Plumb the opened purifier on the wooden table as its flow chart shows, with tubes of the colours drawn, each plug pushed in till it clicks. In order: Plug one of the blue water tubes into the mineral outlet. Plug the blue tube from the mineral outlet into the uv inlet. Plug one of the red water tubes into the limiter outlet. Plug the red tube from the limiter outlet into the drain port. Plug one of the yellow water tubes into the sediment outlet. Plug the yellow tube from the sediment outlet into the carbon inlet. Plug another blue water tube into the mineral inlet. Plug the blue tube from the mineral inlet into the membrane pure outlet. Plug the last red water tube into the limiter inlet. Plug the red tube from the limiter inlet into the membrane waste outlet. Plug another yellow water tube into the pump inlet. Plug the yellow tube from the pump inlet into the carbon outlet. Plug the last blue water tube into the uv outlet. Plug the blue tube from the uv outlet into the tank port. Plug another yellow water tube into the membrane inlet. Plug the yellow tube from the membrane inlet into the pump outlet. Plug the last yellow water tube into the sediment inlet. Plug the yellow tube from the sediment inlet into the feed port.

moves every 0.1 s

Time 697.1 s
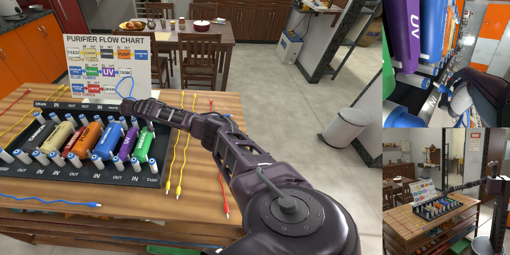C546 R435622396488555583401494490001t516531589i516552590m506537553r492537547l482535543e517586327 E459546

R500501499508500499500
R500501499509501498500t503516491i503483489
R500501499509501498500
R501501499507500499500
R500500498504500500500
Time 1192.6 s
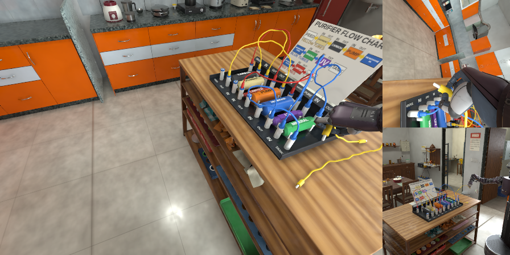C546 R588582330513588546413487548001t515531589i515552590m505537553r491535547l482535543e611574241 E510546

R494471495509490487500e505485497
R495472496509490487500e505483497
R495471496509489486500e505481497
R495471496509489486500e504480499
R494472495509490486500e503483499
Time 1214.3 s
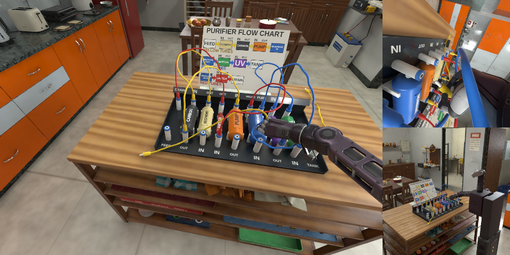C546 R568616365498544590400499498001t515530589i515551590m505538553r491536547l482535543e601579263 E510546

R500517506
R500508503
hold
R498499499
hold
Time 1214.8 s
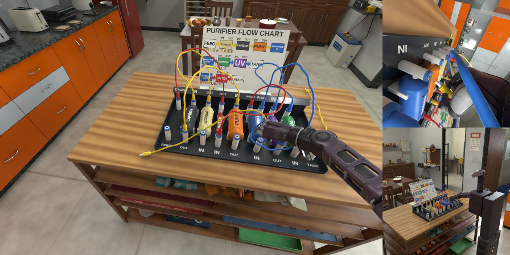C546 R568619367499544590400499499001t515531589i515551591m505538553r491536547l482535543e598583265 E510546

hold
hold
R499501500
R499503501
hold
hold
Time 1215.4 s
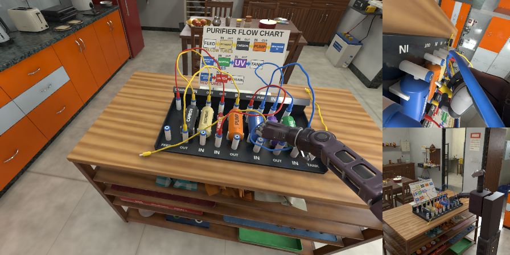C546 R568620367499544590400499499001t515531589i515551591m505538553r491536547l482535543e598584265 E510546

hold
hold
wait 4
R498500499502500500500
R497501498504501500500
R496502497507500500500e496515492
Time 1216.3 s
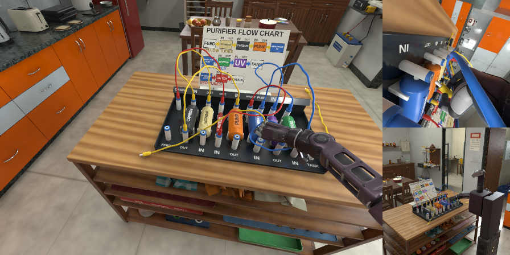C546 R567620367499540591400499500001t515531589i515551591m505538553r491536547l482535543e598585264 E510546

R496501496508500500500e494519490
R496502497507500500500e494517491
R497501498506501500500e495513494
hold
hold
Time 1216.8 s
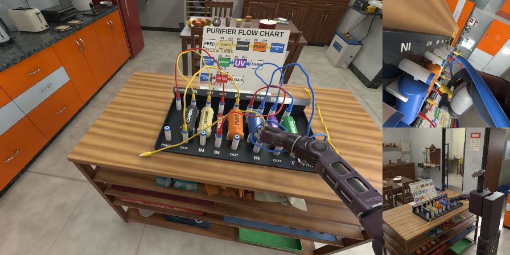C546 R567621366500531595400499500001t515531589i515551591m505538553r491536547l482535543e595592261 E510546

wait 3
R498499499
R498501499
R499503498
R499504498e496508498
R499503499
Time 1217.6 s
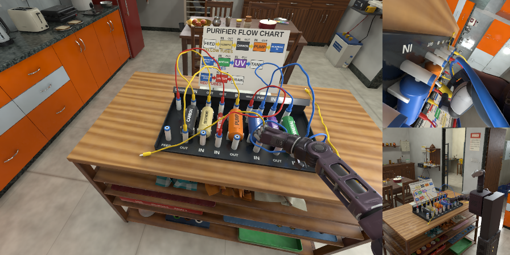C546 R567622366500531595400499500001t515531589i515551591m505538553r491536547l482535543e595594260 E510546

R498503500
R499501501
R499501501
R499502501
R499502500
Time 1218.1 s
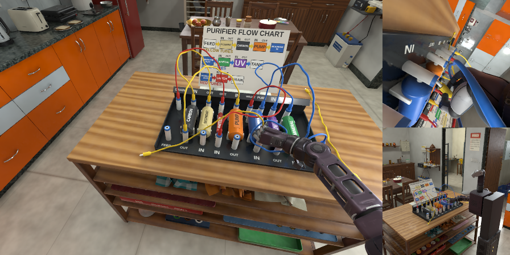C546 R567623366500531595400499500001t515531589i515551591m505538553r491536547l482535543e593595261 E510546

R499502498
R499501495
R499501494
R499502493501499500500
R499502493
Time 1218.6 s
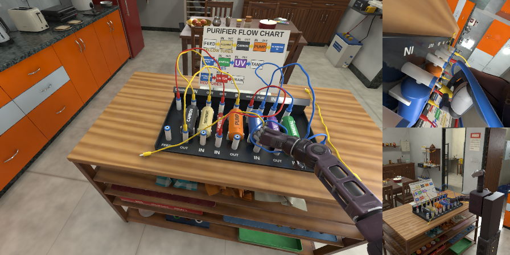C546 R566622365499530595400499500001t513531589i515551591m505538553r491536547l482535543e594595260 E510546

R500502493
R500503494
R500503495
hold
hold
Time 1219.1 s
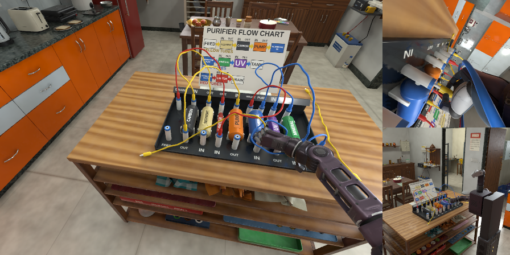C546 R567622363499530595400498500001t513531589i515552591m505538553r491536547l482535543e595595258 E510546

hold
hold
R499502498499500499500
R499500498
R500497500
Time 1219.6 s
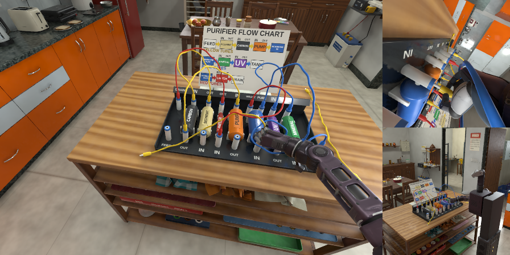C546 R567622363499531595400499500001t513531589i515552591m505538553r491536547l482535543e595595258 E510546

R500495503
R499494506
R498495506
R498497504
hold
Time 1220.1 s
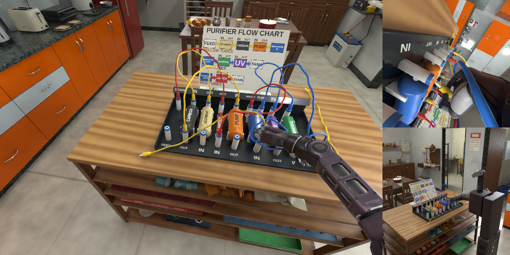C546 R567620366499531595400499499001t514531589i515551591m505538553r491536547l482535543e595594260 E510546

R499499500
hold
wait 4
R497502500
R496505501
R497505501t504518489i504482488
